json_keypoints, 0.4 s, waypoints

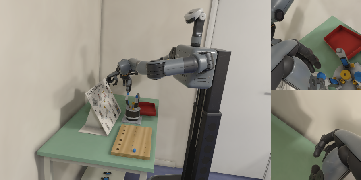R 527 -479 169, -1 0 -100, 94 -33 -1, 7, tips 17 30 107, 25 63 109, 6 44 75, -13 40 67. L 436 -161 227, -5 1 -100, 30 95 -1, 21, tips 17 -28 123, 25 -65 124, 6 -66 124, -13 -40 66. Base. Camera 692 1313 679, -20 -94 -29, -98 18 8
{"right": {"points": [528.6, -479.0, 289.1, 514.6, -474.2, 169.3, 540.0, -483.2, 169.0], "thumb": [17.0, 29.8, 107.3], "index": [25.4, 62.9, 108.6], "middle": [5.6, 43.5, 74.6], "ring": [-13.1, 40.4, 66.6]}, "left": {"points": [442.7, -162.2, 346.7, 442.3, -141.7, 226.7, 430.0, -181.1, 227.1], "thumb": [17.0, -27.7, 123.2], "index": [25.2, -65.3, 124.1], "middle": [5.6, -65.5, 124.3], "ring": [-13.1, -40.5, 66.3]}, "base": [0.0, 0.0, 0.000]}

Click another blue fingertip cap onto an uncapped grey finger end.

{"right": {"points": [528.7, -478.8, 289.1, 514.7, -474.1, 169.3, 540.1, -483.0, 169.0], "thumb": [16.9, 29.9, 107.3], "index": [25.3, 63.0, 108.5], "middle": [5.6, 43.5, 74.7], "ring": [-13.1, 40.4, 66.7]}, "left": {"points": [442.9, -162.3, 346.6, 441.0, -146.2, 226.6, 431.5, -176.6, 226.9], "thumb": [17.0, -31.7, 123.2], "index": [25.1, -61.1, 124.2], "middle": [5.6, -58.3, 124.4], "ring": [-13.3, -40.6, 65.9]}}
